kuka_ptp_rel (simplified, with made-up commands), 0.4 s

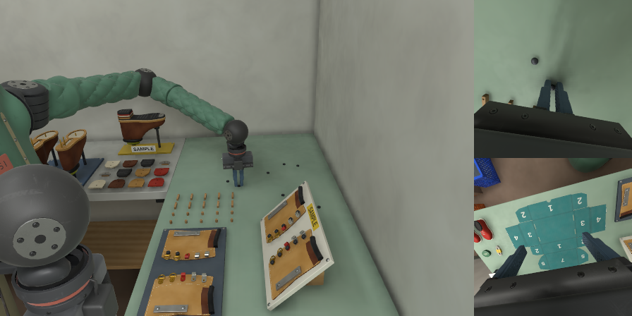R joints 6 105 0 122 106 -87 31, 548 -540 323, 0 0 -100, 0 100 0, 110. L joints 76 67 -92 108 79 -77 -43, 697 429 14, 0 0 -100, 100 9 0, 10. Torso joints 636. Base. Camera 734 -809 707, -3 90 -43, 100 1 -4

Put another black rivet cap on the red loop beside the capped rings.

R: PTP_REL {A1 0.10, A2 0.04, A3 0.04, A4 -0.03, A5 0.11, A6 -0.10, A7 -0.03}
L: PTP_REL {A1 2.96, A2 0.28, A3 -0.72, A4 1.71, A5 1.46, A6 -1.75, A7 1.13}
L: GRIP(0.4)
SET_torso({t1 -1.4})
